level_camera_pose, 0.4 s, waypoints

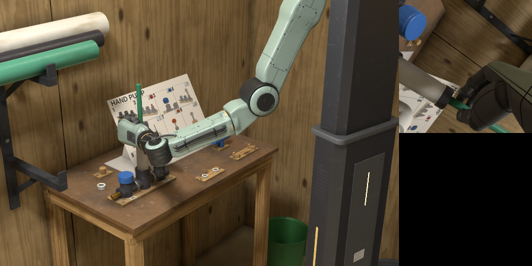R -201 775 1861, 18 1 98, -98 -4 19, 9, tips 18 40 149, 33 67 150, 6 69 149, -13 52 67. Base. Camera 1801, 0 40 92, 100 0 0
R450694715518501598402496519009t500500500i500500500m500500500r500500500 B500500500

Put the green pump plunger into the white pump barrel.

R450696715518502598402497519000t509540482i493478490m500482490
